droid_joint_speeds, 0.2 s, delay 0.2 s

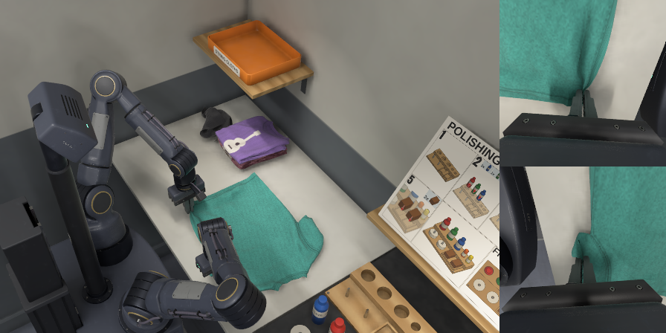R joints 51 35 82 138 -60 67 -18, 286 -167 17, 5 -1 -100, 100 0 5, 3. L joints 17 31 49 125 -52 57 -23, 341 109 15, 4 0 -100, -100 0 -4, 3. Torso joints 400. Base. Camera -161 -943 1404, 40 57 -72, 83 -55 3

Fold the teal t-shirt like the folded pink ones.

[-0.05, 0.04, 0.01, -0.32, 0.30, 0.29, -0.28, 0.98, 0.02, 0.09, 0.03, -0.22, 0.21, 0.25, -0.22, 1.00, 0.003, 0.000, 0.000, 0.00]
